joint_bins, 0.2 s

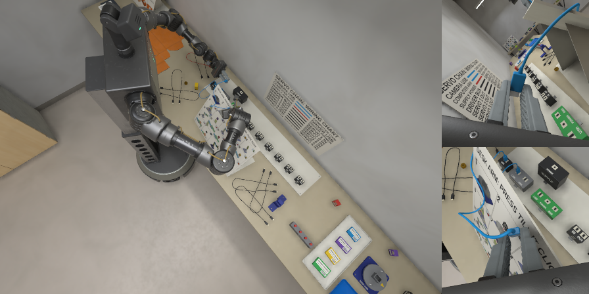R joints 73 42 -81 107 -59 3 62, 496 -129 1094, 1 58 -81, 100 -2 0, 15. L joints 38 43 -79 86 8 32 -9, 537 118 1039, 36 -93 0, -49 -19 -85, 15. Torso joints 930. Base. Camera 252 -729 2284, 12 31 -94, 98 -19 6

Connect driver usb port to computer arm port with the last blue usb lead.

128 128 128 128 128 128 128 0 128 128 128 128 128 128 128 0 128 128 128 131
